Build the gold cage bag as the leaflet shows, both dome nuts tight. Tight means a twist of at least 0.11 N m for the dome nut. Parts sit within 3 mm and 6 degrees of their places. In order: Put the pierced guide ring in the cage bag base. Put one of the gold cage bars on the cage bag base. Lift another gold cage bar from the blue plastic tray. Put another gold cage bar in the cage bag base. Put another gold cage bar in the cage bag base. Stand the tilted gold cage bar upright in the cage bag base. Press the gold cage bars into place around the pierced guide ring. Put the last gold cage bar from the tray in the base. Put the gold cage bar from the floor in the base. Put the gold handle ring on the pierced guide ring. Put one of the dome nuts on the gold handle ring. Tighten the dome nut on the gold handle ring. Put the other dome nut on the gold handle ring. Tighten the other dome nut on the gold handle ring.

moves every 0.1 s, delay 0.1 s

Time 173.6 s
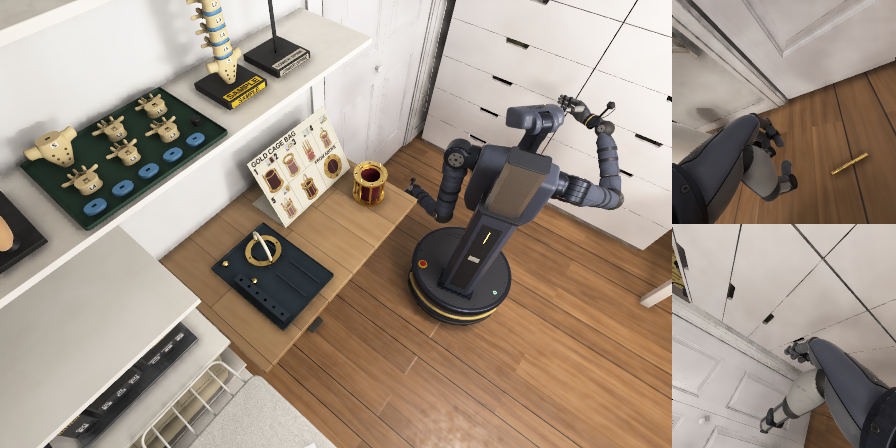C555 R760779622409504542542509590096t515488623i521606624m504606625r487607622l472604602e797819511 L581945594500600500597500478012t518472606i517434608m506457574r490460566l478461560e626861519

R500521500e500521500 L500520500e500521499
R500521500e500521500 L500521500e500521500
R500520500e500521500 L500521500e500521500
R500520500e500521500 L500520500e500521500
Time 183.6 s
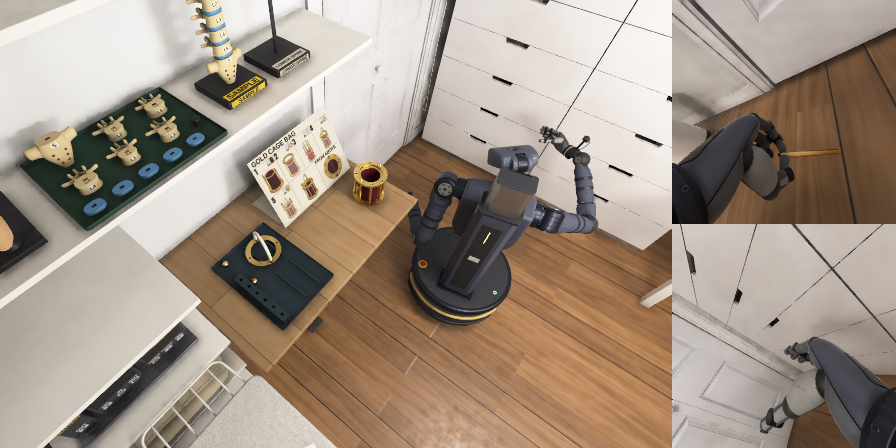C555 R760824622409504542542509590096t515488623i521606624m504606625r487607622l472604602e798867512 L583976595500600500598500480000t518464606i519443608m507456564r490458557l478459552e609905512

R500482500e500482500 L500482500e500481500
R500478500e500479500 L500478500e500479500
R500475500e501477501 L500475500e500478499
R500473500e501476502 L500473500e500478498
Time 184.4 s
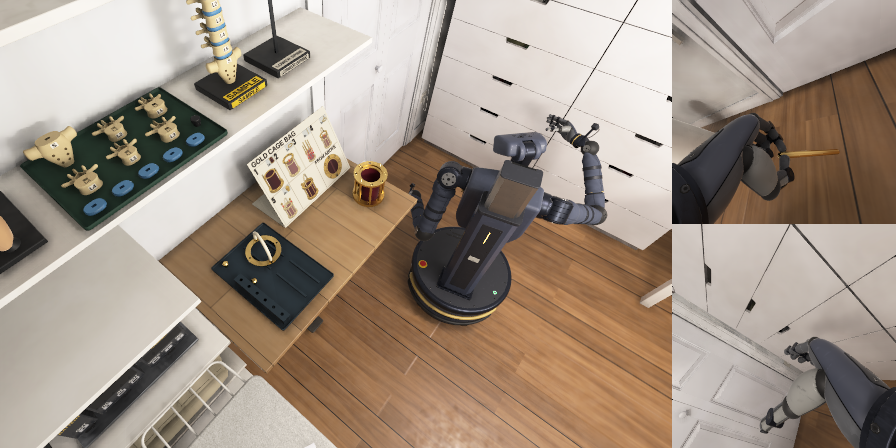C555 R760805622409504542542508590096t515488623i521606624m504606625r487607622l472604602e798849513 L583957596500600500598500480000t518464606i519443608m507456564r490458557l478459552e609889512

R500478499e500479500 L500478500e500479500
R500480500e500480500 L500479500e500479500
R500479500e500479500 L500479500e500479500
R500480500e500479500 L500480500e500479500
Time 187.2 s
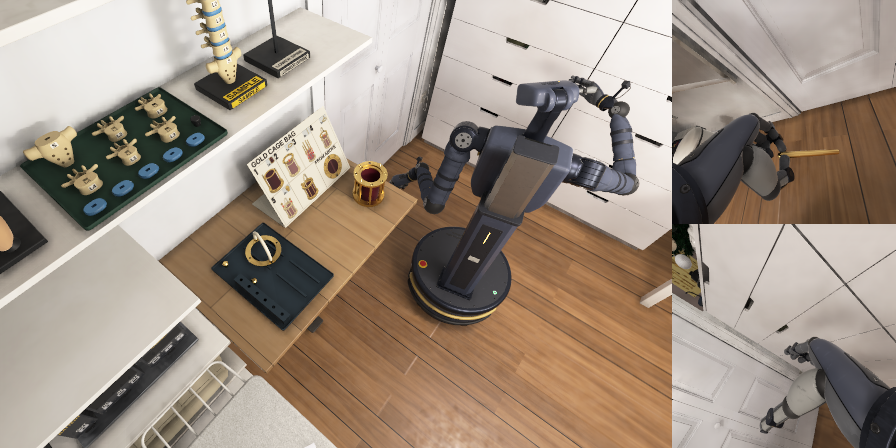C555 R760752622409504542542509590096t515488623i521606624m504606625r487607622l472604602e798794512 L583904596500600500598500480000t518464606i519443608m507456564r490458557l478459552e609832512

R500499500
R500497500 L500497500
R500493500e500493500 L500493500e500493500
R500488500e500487499 L500488500e500487500
R500484500e500483499 L500484500e500483500
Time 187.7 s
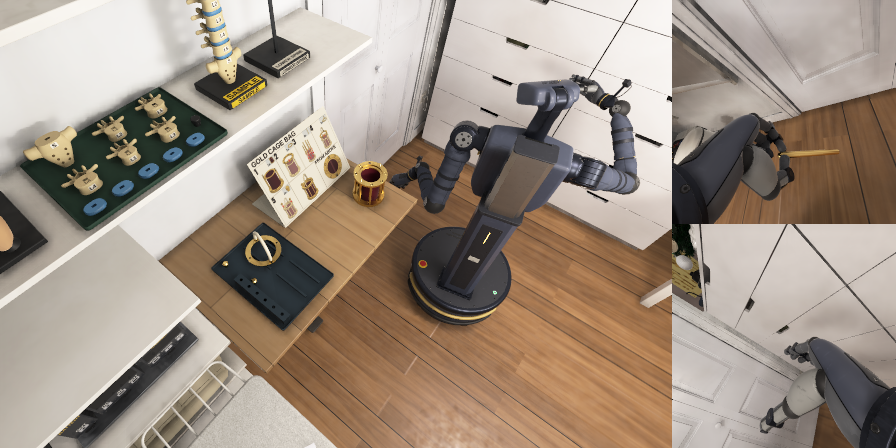C555 R760750622409504542542509590096t515488623i521606624m504606625r487607622l472604602e798793512 L583902595500600499598500480000t518464606i519443608m507456564r490458557l478459552e609832512

R500482500e500481500 L500481500e500481500
R500477500e500478500 L500477500e500479499
R500474499e501476501 L500474500e500478499
R500473499e501476501 L500474500e500478499
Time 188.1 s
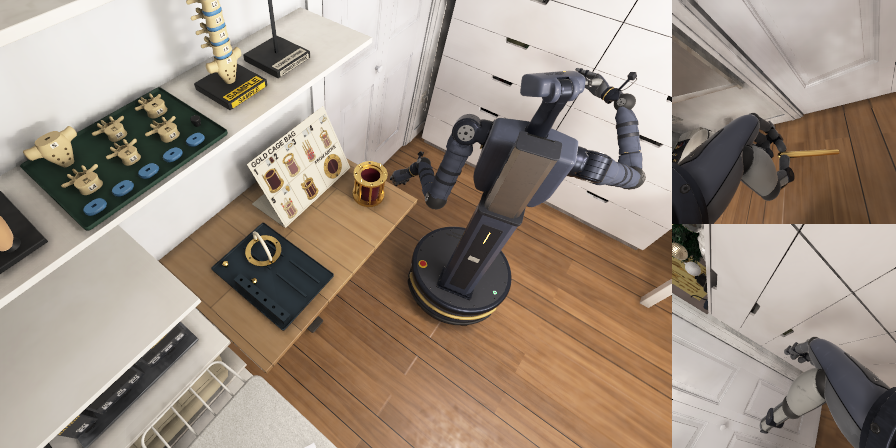C555 R760741622409504542542509590096t515488623i521606624m504606625r487607622l472604602e798785512 L583893596500600500598500480000t518464606i519443608m507456564r490458557l478459552e609823512

R500475500e500477501 L500475500e500478499
R500478500e500478501 L500478500e500478499
R500479500e500479500 L500479500e500479500
R500479500e500479500 L500479500e500479500
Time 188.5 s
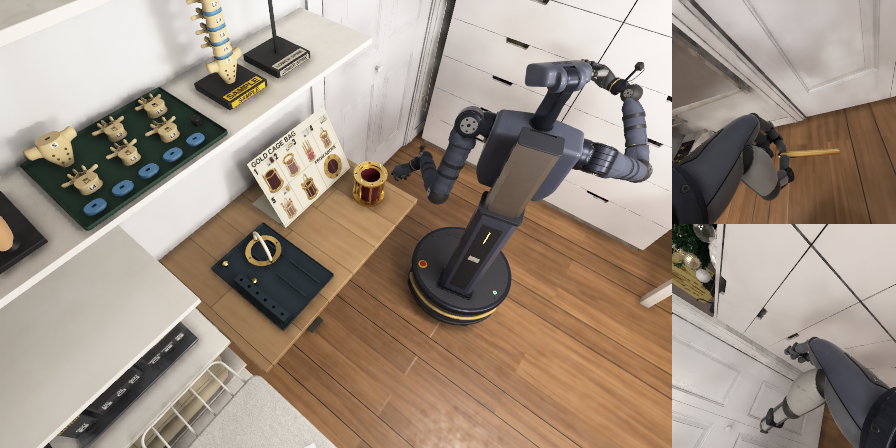C555 R760731621409504542542509590096t515488623i521606624m504606625r487607622l472604602e798775513 L583883596500600500598500480000t518464606i519443608m507456564r490458557l478459552e609814512

R500479500e500479500 L500479500e500479500
R500479500e500479500 L500479500e500479500
R500480500e500480500 L500480500e500479500
R500479500e500479500 L500479500e500479500
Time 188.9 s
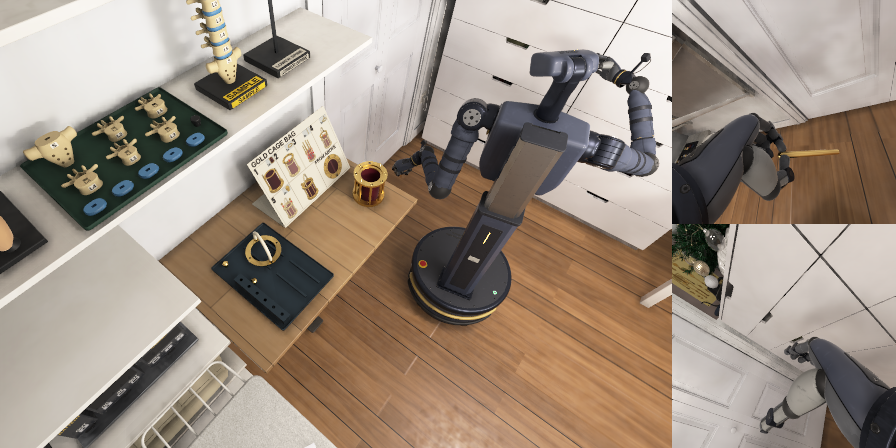C555 R760722622409504542542509590096t515488623i521606624m504606625r487607622l472604602e798766513 L583874596500600500598500480000t518464606i519443608m507456564r490458557l478459552e609805512

R500479500e500479500 L499479500e500479500
R500479500e500479500 L499479500e500479500
R500479500e500479500 L500479500e500479500
R500479500e500479500 L500479500e500479500
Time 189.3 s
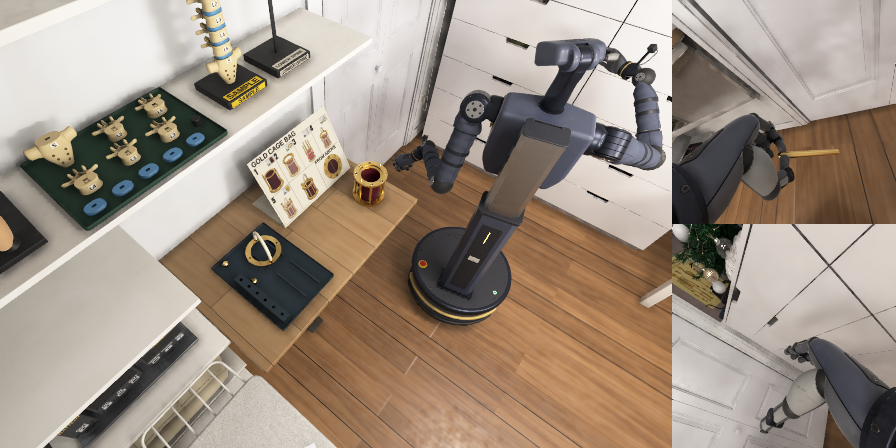C555 R760713622409504542542509590096t515488623i521606624m504606625r487607622l472604602e798757513 L583865596500600500598500480000t518464606i519443608m507456564r490458557l478459552e609796512

R500478500e500479500 L500478500e500479499
R500479500e500480500 L500479500e500479500
R499479500e500479500 L500479500e500479500
R499479500e500479500 L500479500e500479500
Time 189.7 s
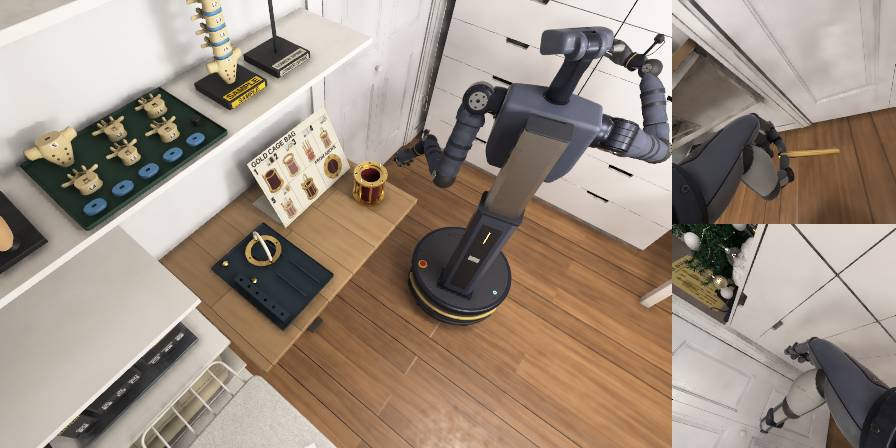C555 R760704622409504542542509590096t515488623i521606624m504606625r487607622l472604602e798748513 L583856595500600499598500480000t518464606i519443608m507456564r490458557l478459552e609787512

R500478500e500479500 L500479500e500479500
R500479499e500479500 L500479500e500479500
R500480500e500480499 L500480500e500479500
R500480500e500479499 L500480500e500479500
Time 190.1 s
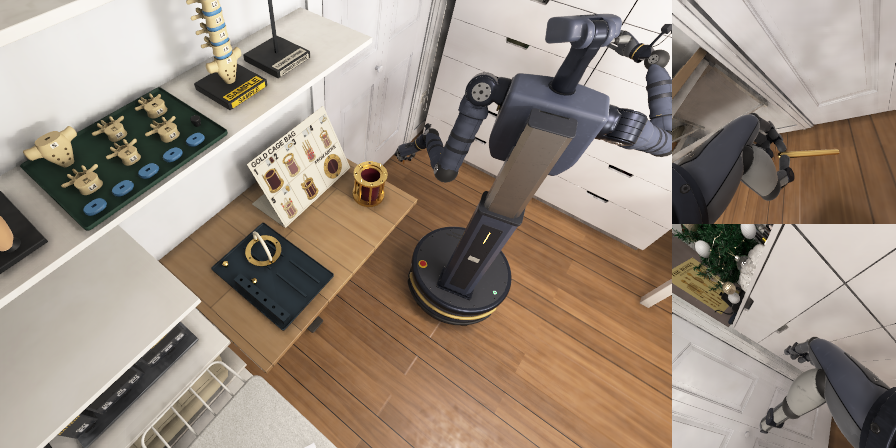C555 R759695621409504542542509590096t515488623i521606624m504606625r487607622l472604602e798739513 L583847596500600500598500480000t518464606i519443608m507456564r490458557l478459552e609778512

R500479500e500479500 L500478500e500479499
R500478500e500479500 L500478500e500479499
R500479500e500479500 L500479499e500479499
R500480500e500480500 L500480499e500479500
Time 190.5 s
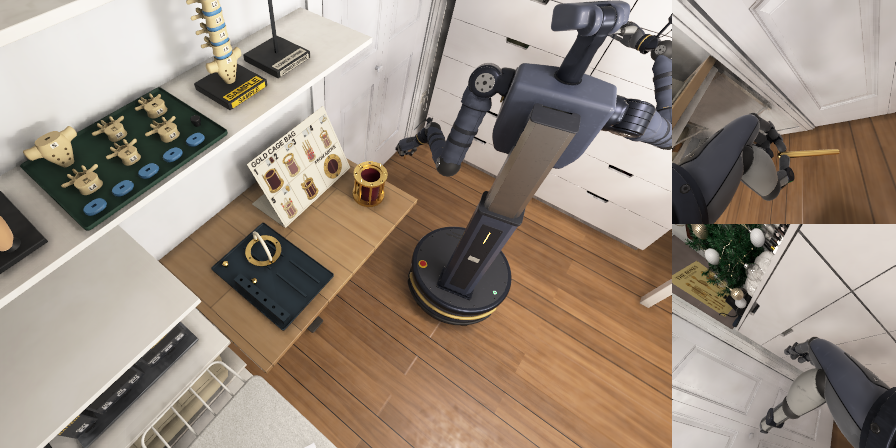C555 R759686622409504542542508590096t515488623i521606624m504606625r487607622l472604602e798730513 L583838596500600500598500480000t518464606i519443608m507456564r490458557l478459552e609769512

R500483500e499481499 L500483500e500479501
R500486500e499483498 L500486500e500480502
R500490500e499488498 L500490500e500487501
R500495499 L500494500e500494500
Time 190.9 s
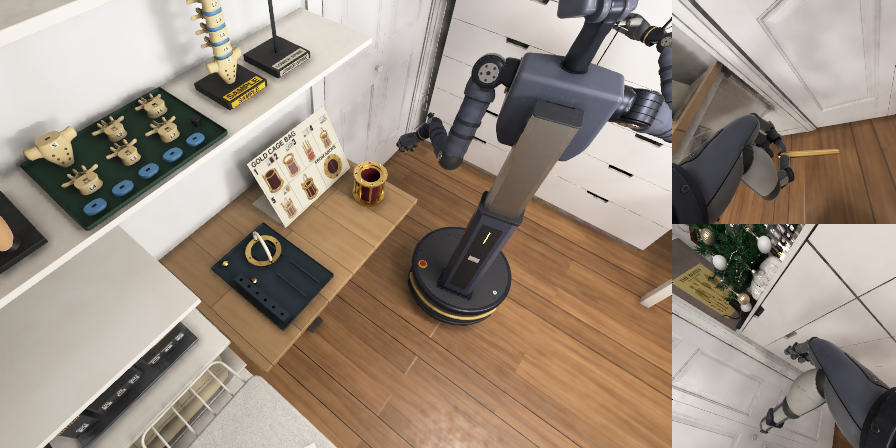C555 R760679622409504542542509590096t515488623i521606624m504606625r487607622l472604602e798721512 L583831595500600499598500480000t518464606i519443608m507456564r490458557l478459552e609760512

hold
hold
hold
L509494502501505501500e492497497
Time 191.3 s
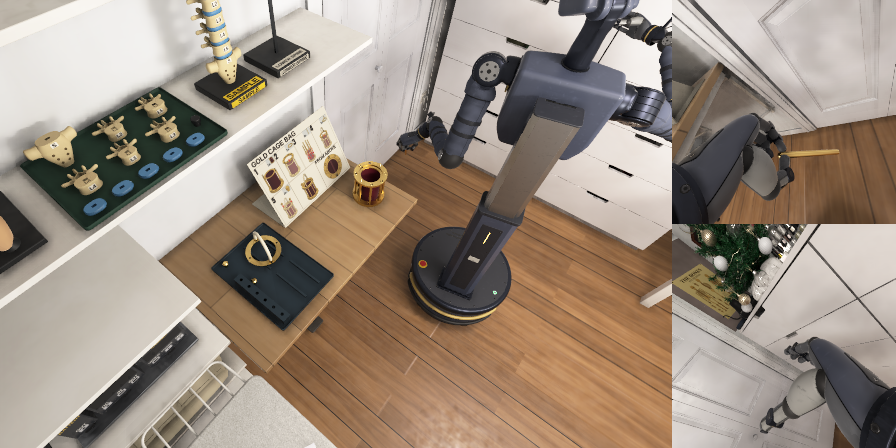C555 R760679621409504542542509590096t515488623i521606624m504606625r487607622l472604602e798720512 L583830595500600500598500480000t518464606i519443608m507456564r490458557l478459552e609759512

R500499500 L518487503501510503500e483494495
L524482504501513504500e475492497
R500499500 L527480505501515505500e471491501
L530479505501517505500e473491504
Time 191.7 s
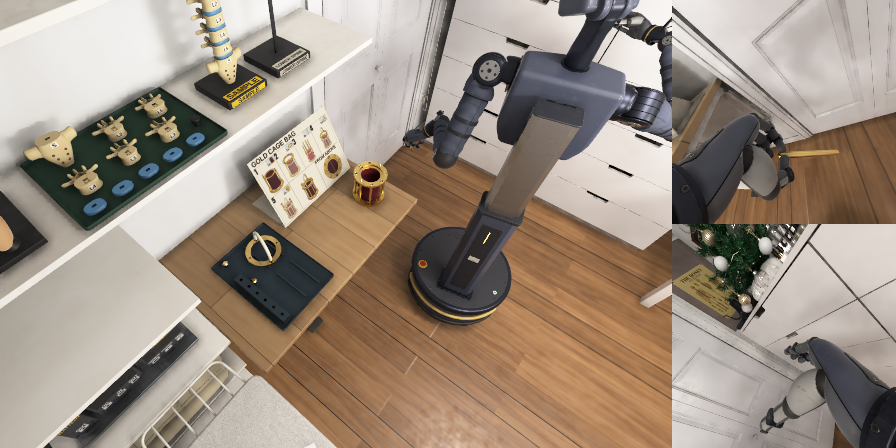C555 R760679621409504542542508590096t515488623i521606624m504606625r487607622l472604602e798720512 L591825597495600501594505466000t518464606i519443608m507456564r490458557l478459552e603757511

L532478505501518505500e482494503
L533477505501519505500
L533476505501519505500
L533476505501519506500
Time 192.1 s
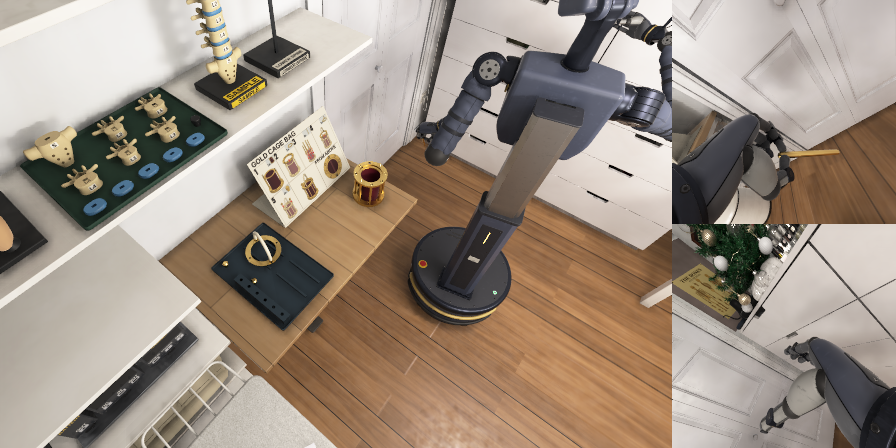C555 R760678622409504542542509590096t515488623i521606624m504606625r487607622l472604602e798720512 L604815600488599505580513442000t518464606i519443608m507456564r490458557l478459552e594754512

L533477505501519506500e500500502
L533477506501518505500e501501503
L533477506501518505500
L532477505501519505500
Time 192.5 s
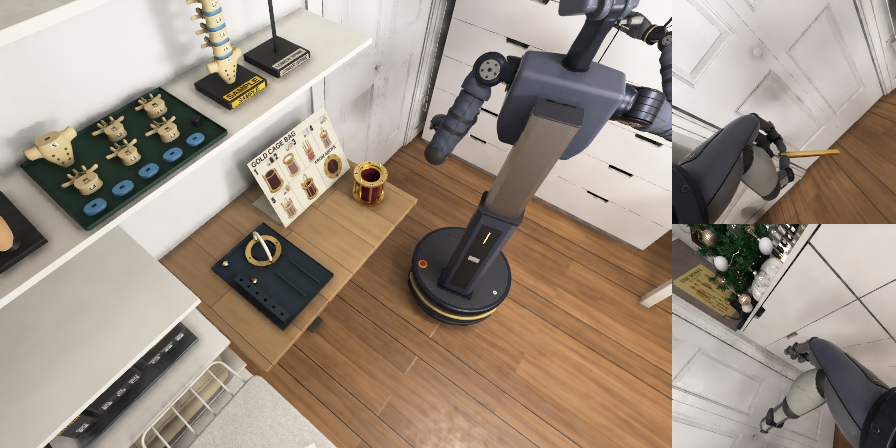C555 R760678622409504542542508590096t515488623i521606624m504606625r487607622l472604602e798720512 L618805603481598510560520423000t518464606i519443608m507456564r490458557l478459552e594754513

L532477505501519505500
L532477505501519505500
L532477505502519506500
L532477505502518505500
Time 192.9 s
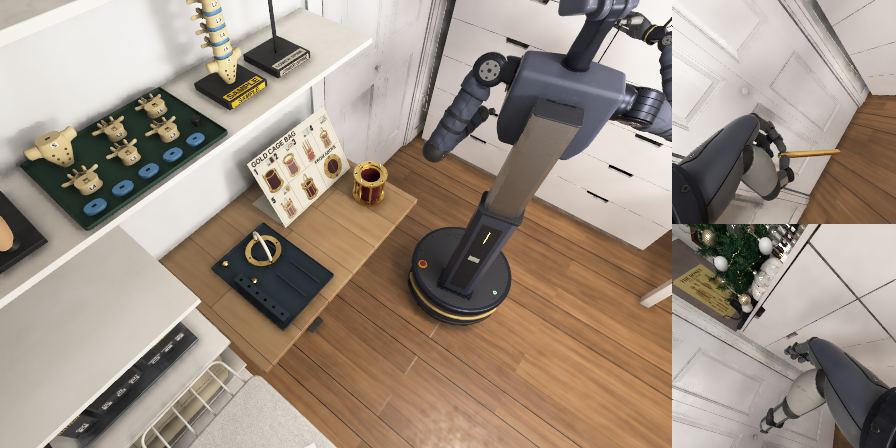C555 R760678622409504542542509590096t515488623i521606624m504606625r487607622l472604602e798720512 L632795606477596518534525409000t518464606i519443608m507456564r490458557l478459552e593755517

L533477505501518505500
L532477505501519505500e500504522
L532477505501519505500e500504524
L532477505501519505500
